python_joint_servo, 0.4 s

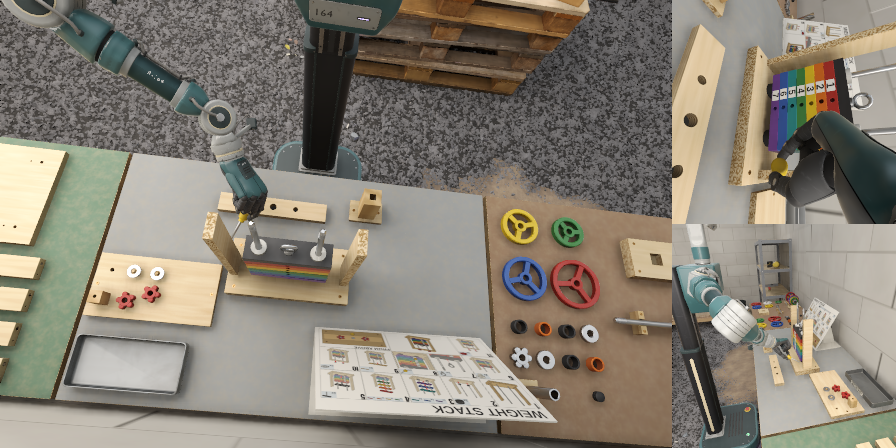R joints 71 66 -124 128 -22 -41 54, 413 -158 117, 52 -19 -83, 47 88 10, 7, tips 16 32 124, 16 62 125, 6 45 63, -10 43 56, -22 41 51. Torso joints 759. Base. Camera 719 0 933, -35 7 -93, -8 99 10
arm.servo_j([1.239, 1.160, -2.169, 2.239, -0.387, -0.710, 0.943])
arm.gripper.move(0.007)
arm.move_thumb(0.016, 0.032, 0.124)
arm.move_index(0.016, 0.062, 0.125)
arm.move_middle(0.006, 0.045, 0.063)
arm.move_ring(-0.010, 0.043, 0.056)
arm.move_little(-0.022, 0.041, 0.051)
torso.move(0.759)
base.move(0.000, 0.000, 0.000)

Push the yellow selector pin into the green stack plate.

arm.servo_j([1.112, 1.060, -2.136, 2.256, -0.618, -0.766, 0.804])
arm.gripper.move(0.000)
arm.move_thumb(0.018, 0.050, 0.118)
arm.move_index(0.019, 0.043, 0.118)
arm.move_ring(-0.011, 0.043, 0.056)
arm.move_little(-0.021, 0.041, 0.051)
